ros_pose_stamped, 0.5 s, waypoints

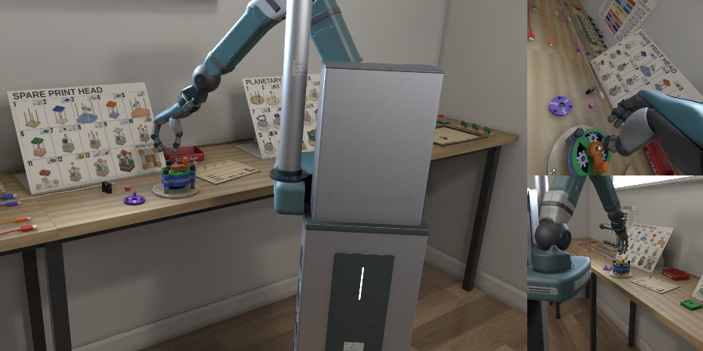R 233 508 131, 0 0 -100, 35 94 0, 24, tips 15 28 124, 24 67 125, 6 68 125. Base. Camera -1191 221 558, 94 1 -33, 2 -100 4
pose: {position: {x: 0.2329, y: 0.5076, z: 0.1310}, orientation: {x: 0.177, y: 0.984, z: 0.000, w: 0.001}}
gripper: {position: 0.0242}
thumb: {thumb_x: 0.0155, thumb_y: 0.0283, thumb_z: 0.1236}
index: {index_x: 0.0236, index_y: 0.0674, index_z: 0.1249}
middle: {middle_x: 0.0062, middle_y: 0.0677, middle_z: 0.1247}
base: {forward: 0.0000, left: 0.0000, turn_left: 0.000}

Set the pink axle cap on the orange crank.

pose: {position: {x: 0.2288, y: 0.5958, z: 0.0883}, orientation: {x: 0.151, y: 0.989, z: -0.001, w: 0.000}}
gripper: {position: 0.0169}
thumb: {thumb_x: 0.0154, thumb_y: 0.0316, thumb_z: 0.1234}
index: {index_x: 0.0236, index_y: 0.0670, index_z: 0.1248}
middle: {middle_x: 0.0062, middle_y: 0.0653, middle_z: 0.1247}
base: {forward: 0.0001, left: 0.0000, turn_left: 0.000}
